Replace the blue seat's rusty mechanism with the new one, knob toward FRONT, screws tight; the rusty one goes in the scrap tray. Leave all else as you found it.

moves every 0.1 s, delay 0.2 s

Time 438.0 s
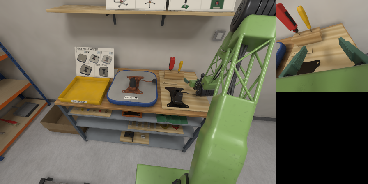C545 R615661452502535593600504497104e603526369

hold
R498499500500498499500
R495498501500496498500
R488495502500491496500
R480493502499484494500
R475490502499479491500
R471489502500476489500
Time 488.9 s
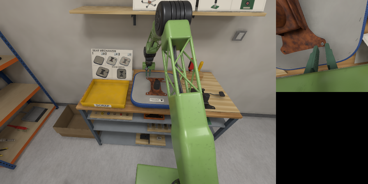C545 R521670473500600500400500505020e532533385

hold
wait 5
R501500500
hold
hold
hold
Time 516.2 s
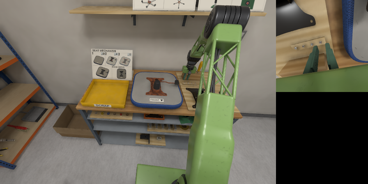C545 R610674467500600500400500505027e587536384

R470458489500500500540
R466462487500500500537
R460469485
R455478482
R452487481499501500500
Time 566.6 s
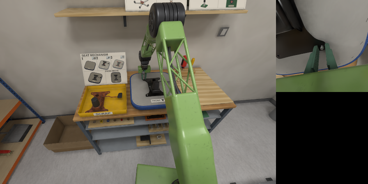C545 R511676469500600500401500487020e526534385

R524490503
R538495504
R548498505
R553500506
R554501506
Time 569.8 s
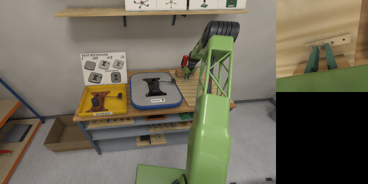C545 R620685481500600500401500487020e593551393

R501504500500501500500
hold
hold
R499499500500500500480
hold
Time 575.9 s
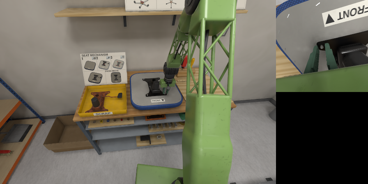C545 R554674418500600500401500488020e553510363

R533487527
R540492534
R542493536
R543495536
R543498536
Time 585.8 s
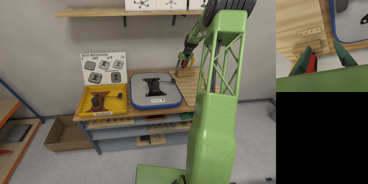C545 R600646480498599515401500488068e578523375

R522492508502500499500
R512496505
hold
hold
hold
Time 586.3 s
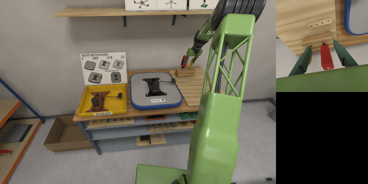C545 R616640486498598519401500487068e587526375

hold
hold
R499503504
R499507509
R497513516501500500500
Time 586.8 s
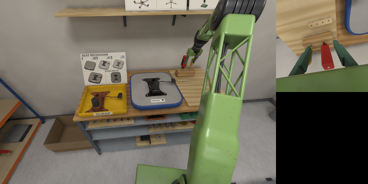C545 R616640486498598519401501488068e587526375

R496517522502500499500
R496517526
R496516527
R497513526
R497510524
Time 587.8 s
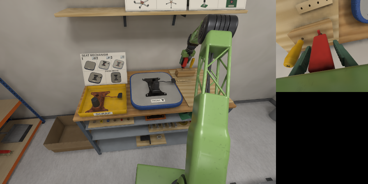C545 R613652506499598520401502488068e586545391

R500500500500500500460
R500500500500500500460
R500499500500500500460
R500500500500500500460
R500501500500500500490
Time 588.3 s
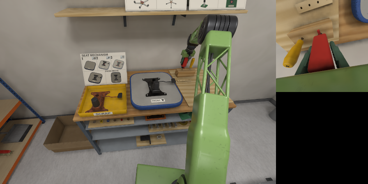C545 R612652507499598520401502488042e586545391

R500501500500500500490
R500501500500500500490
hold
hold
hold
hold
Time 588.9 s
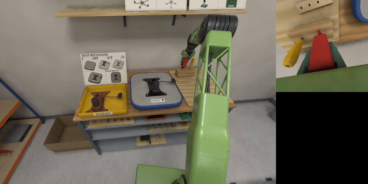C545 R612652507499598520401502488042e586545391

hold
R500495500
R500488500
R500475500
R500468499
R499466499
R499470499
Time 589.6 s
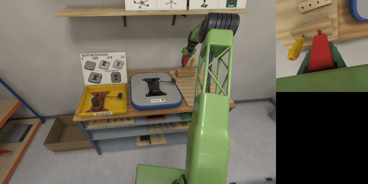C545 R612645506499598520401502488042e586543389

R500478500
R500485500
R495489498
R487490494
R475493488
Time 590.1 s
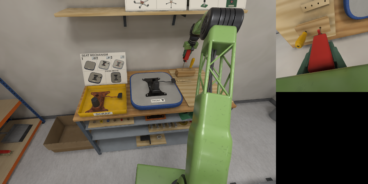C545 R612633506499598520401502488042e585538386

R464496482
R455498478
R451498476499500501500
R451498475
R451498476
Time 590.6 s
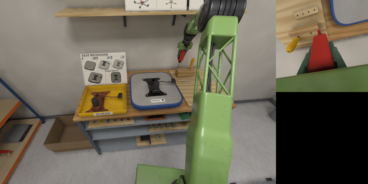C545 R594632497499598521401502488042e576528380

R450498476
R451498476
R452497476499500501500
R452498477
R456499478
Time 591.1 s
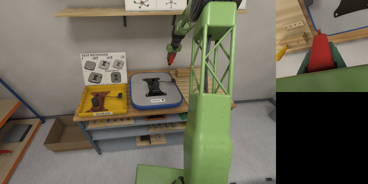C545 R567631484498598520401501488042e561516370

R462499481499500500500
R476503488
R488507495
R497506498
hold
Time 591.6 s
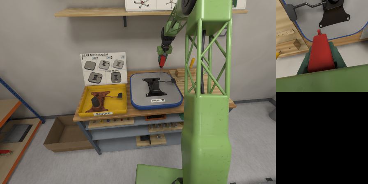C545 R548632475498598519401500488042e550510364

hold
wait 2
R500503500
R500507500
R500509500
R500508499
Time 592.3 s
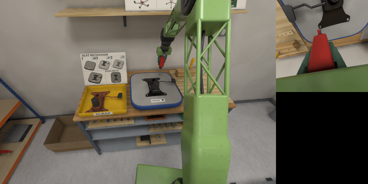C545 R548633475498598519401500488042e550511365

R500508500
R500507500
R500506500
R500506500
R500508500
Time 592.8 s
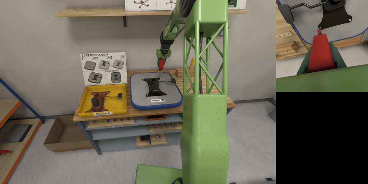C545 R548639475498598519401500488042e550512367

R500509500
hold
R501510501
hold
hold
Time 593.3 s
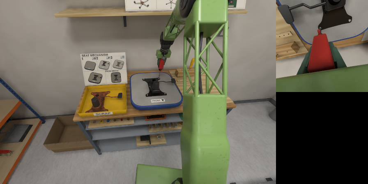C544 R548639475498598519401500488042e550512367

R500510500
hold
hold
hold
hold
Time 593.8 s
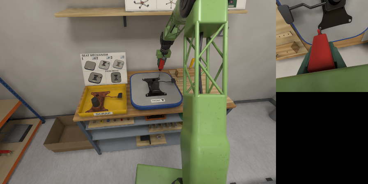C544 R548639475498598519401500488042e550512367

R500510501
hold
hold
hold
hold
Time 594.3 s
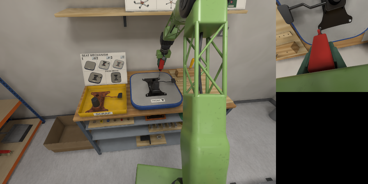C544 R548639475498598519401500488042e550513367

hold
R501509500
hold
R500509500
hold
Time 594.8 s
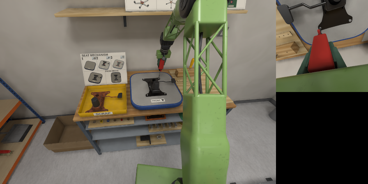C544 R548640475498598519401500488042e550513367

hold
R501509501
hold
hold
R500508500
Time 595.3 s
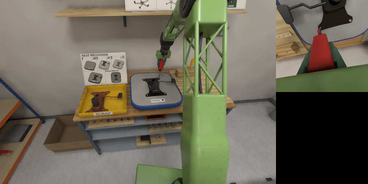C544 R548640475498598519401500488042e550513367

hold
hold
hold
R500509500
hold
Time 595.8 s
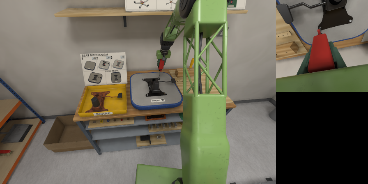C544 R548640475497598519401500486042e550513368

hold
hold
R500506500500499500500
R500503500500497500500
R500499500
R500495500499499500500
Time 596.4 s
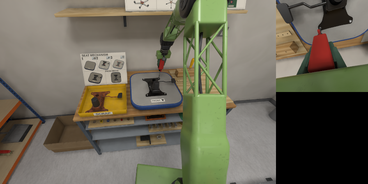C545 R548640475497598519401500485042e550513367

R500488500
R499483500
R491485499
R480489498500501500500
R466491496
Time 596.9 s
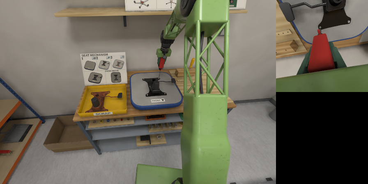C545 R548636475497598519401500483042e550511366

R455493495500501500500
R449495495500502500500
R448495495500502500500
R453495495500502500500
R460497496
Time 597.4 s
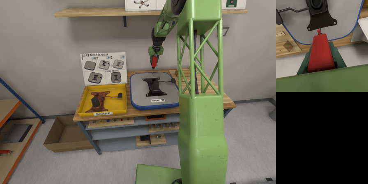C545 R528632472497598519401500485042e539509363

R475502497
R488507499
hold
R499501500
hold
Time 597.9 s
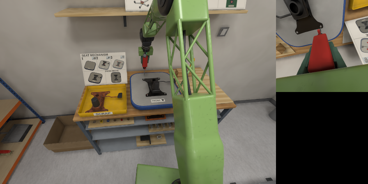C545 R511633471498598519401500487042e530510362

hold
hold
R500504500
R500508500501501500500
R500510500
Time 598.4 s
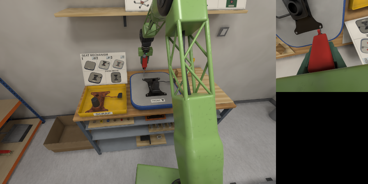C545 R511633471498598519401500487042e530510362

R500508499500500500500
R500508499
R500507499
R500506500
R500506500
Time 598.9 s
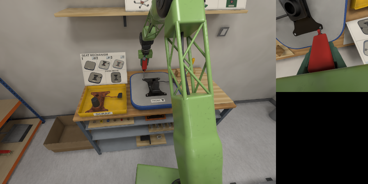C545 R511638471498598519401500488042e529512364

R500508500
R500509500
hold
R500510501
hold
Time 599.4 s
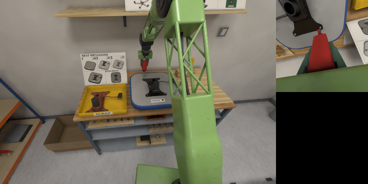C544 R511639471498598520401500488042e529512364

hold
hold
R500510500
hold
hold
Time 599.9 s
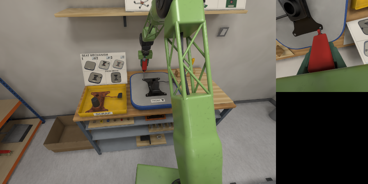C544 R511639471498598520401500488042e529512365

R500510501
hold
hold
hold
hold
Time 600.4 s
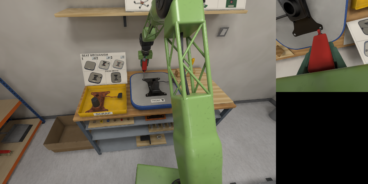C544 R511639471498598520401500488042e529512365

R500509500
hold
hold
R500509501
hold
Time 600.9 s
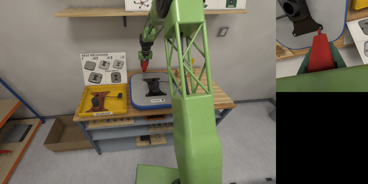C544 R511640471498598520401500488042e529512365

hold
R500509500
hold
hold
R500509501
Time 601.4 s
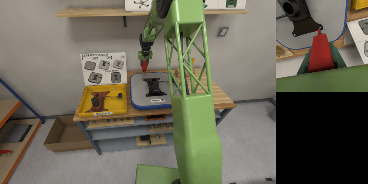C544 R511640471498598520401500488042e529512365

hold
hold
R500509500
hold
hold
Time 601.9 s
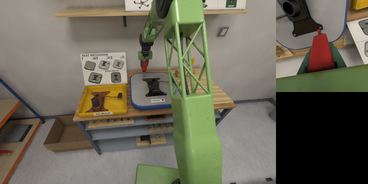C544 R511640471498598520401500488042e529512365

hold
hold
hold
R500506501499500501500
R500503501499497501500
